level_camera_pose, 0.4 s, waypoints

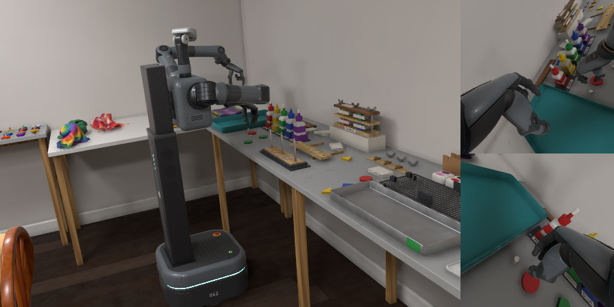R 61 600 2571, 1 100 0, 81 0 58, 21, tips 17 28 124, 25 65 125, 6 65 125, -13 40 67. L 6 399 2767, 0 100 1, -98 0 18, 39, tips 17 -9 124, 27 -84 125, 6 -44 75, -13 -40 66. Base. Camera 669, -3 29 96, 100 10 0
R515650893501600500581500558021t500500500i500500500m500500500r500500500 L501600942500600501402500518039t500500500i500500500m500500500r500500500 B500500500

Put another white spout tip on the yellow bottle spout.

R512653898500600500582500557021t500501500r500499500 L501600941500600501402500518039
